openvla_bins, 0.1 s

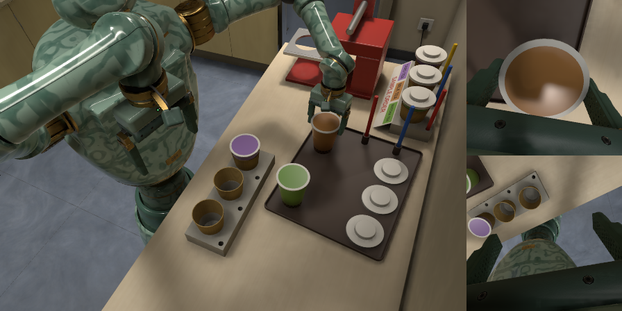R -116 -17 638, 10 63 77, -66 62 -42, 110. L 284 -95 1111, 4 69 72, -80 -41 44, 91. Base. Camera 936, -11 -63 -77

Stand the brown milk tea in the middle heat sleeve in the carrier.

128 128 128 128 128 128 255 126 122 121 128 126 125 198 128 128 128
